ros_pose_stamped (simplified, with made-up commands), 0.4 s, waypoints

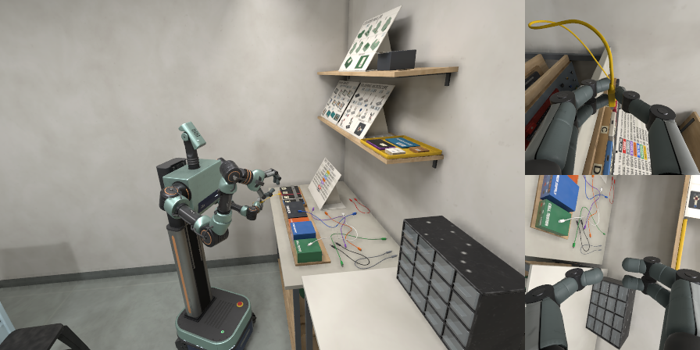R 602 -155 1338, 46 73 -51, 33 40 86, 21, tips 0 -19 129, 12 19 131, -12 19 131. L 179 528 875, -18 98 -12, 2 13 99, 2, tips 0 9 145, 12 -9 147, -12 -10 147. Base. Camera 1019 -1140 1800, -41 84 -35, 91 41 -8
right_pose: {position: {x: 0.6024, y: -0.1551, z: 1.3379}, orientation: {x: 0.268, y: 0.827, z: 0.478, w: 0.121}}
right_gripper: {position: 0.0211}
right_thumb: {thumb_x: 0.0000, thumb_y: -0.0195, thumb_z: 0.1294}
right_index: {index_x: 0.0115, index_y: 0.0188, index_z: 0.1309}
right_middle: {middle_x: -0.0115, middle_y: 0.0186, middle_z: 0.1307}
left_pose: {position: {x: 0.1791, y: 0.5277, z: 0.8749}, orientation: {x: 0.051, y: -0.747, z: -0.659, w: 0.073}}
left_gripper: {position: 0.0020}
left_thumb: {thumb_x: 0.0000, thumb_y: 0.0093, thumb_z: 0.1453}
left_index: {index_x: 0.0115, index_y: -0.0095, index_z: 0.1469}
left_middle: {middle_x: -0.0115, middle_y: -0.0102, middle_z: 0.1466}
base: {forward: 0.0000, left: 0.0000, turn_left: 0.000}

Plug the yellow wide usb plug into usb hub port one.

right_pose: {position: {x: 0.6026, y: -0.1559, z: 1.3389}, orientation: {x: 0.268, y: 0.827, z: 0.479, w: 0.122}}
right_gripper: {position: 0.0210}
right_thumb: {thumb_x: 0.0000, thumb_y: -0.0193, thumb_z: 0.1295}
right_index: {index_x: 0.0115, index_y: 0.0188, index_z: 0.1304}
right_middle: {middle_x: -0.0115, middle_y: 0.0184, middle_z: 0.1305}
left_pose: {position: {x: 0.2772, y: 0.4837, z: 0.9128}, orientation: {x: 0.064, y: -0.752, z: -0.652, w: 0.071}}
left_gripper: {position: 0.0000}
left_thumb: {thumb_x: 0.0000, thumb_y: -0.0095, thumb_z: 0.1350}
left_index: {index_x: 0.0115, index_y: 0.0069, index_z: 0.1393}
left_middle: {middle_x: -0.0115, middle_y: 0.0054, middle_z: 0.1399}
